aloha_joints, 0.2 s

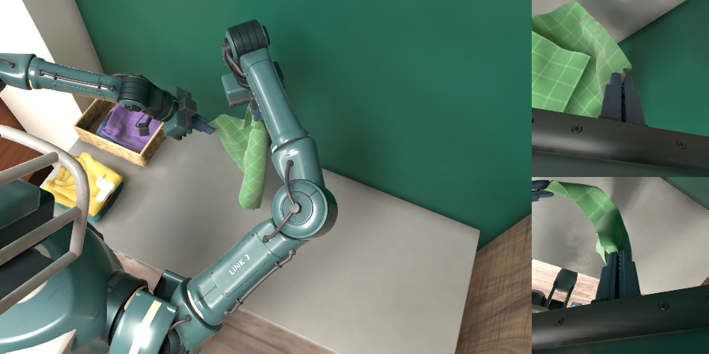R joints 128 31 -107 77 -67 101 5, 507 -196 1171, 8 -10 -99, 62 -78 12, 2. L joints 108 23 -107 98 90 -35 17, 521 -63 1024, 37 -60 -71, 88 48 5, 2. Torso joints 372. Base. Camera -15 -396 1911, 46 15 -88, 39 -92 5
[1.878, 0.404, -1.872, 1.712, 1.568, -0.614, 0.303, 0.02, 2.233, 0.534, -1.865, 1.351, -1.161, 1.770, 0.087, 0.02, 0.372, 0.000, 0.000, 0.000]

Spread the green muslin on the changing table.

[1.933, 0.414, -1.864, 1.707, 1.669, -0.708, 0.225, 0.00, 2.222, 0.559, -1.842, 1.380, -1.174, 1.754, -0.036, 0.00, 0.371, 0.000, 0.000, 0.000]
